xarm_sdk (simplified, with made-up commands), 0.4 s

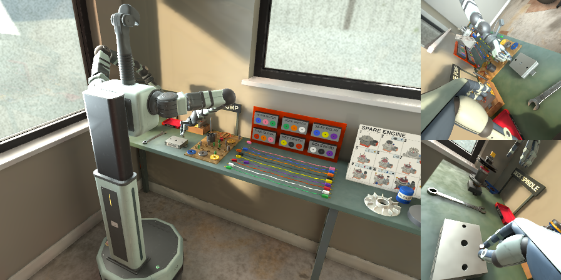R 421 -56 858, -13 25 -96, 63 77 12, 0, tips 13 31 105, 14 48 106, 5 37 59, -8 35 52. L 518 206 1013, 0 0 -100, -7 100 0, 81, tips 13 10 103, 18 -89 104, 3 -89 105, -11 -90 102. Base. Camera -927 -934 1638, 79 40 -46, 46 -89 2
right.set_servo_cartesian([420.9, -55.6, 858.3, 173.2, -14.7, 142.6])
right.set_gripper_position(0)
right.move_thumb(12.8, 31.0, 104.9)
right.move_index(13.8, 47.9, 106.2)
right.move_middle(4.9, 36.9, 58.6)
right.move_ring(-8.3, 34.8, 51.6)
left.set_servo_cartesian([518.2, 206.5, 1013.5, -179.9, 0.2, -175.8])
left.set_gripper_position(850)
left.move_thumb(12.6, 10.3, 103.3)
left.move_index(17.7, -89.0, 104.3)
left.move_middle(3.4, -89.5, 105.3)
left.move_ring(-10.6, -90.1, 102.1)
base.move(0.0, 0.0, 0.0)

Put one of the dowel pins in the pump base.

right.set_servo_cartesian([422.9, -52.8, 858.3, 174.1, -32.3, 137.6])
right.move_thumb(13.5, 36.2, 103.7)
right.move_index(14.4, 43.1, 104.9)
right.move_middle(4.9, 36.9, 58.5)
right.move_ring(-8.3, 34.8, 51.5)
left.set_servo_cartesian([518.2, 206.2, 1013.5, -179.8, 0.2, -175.8])
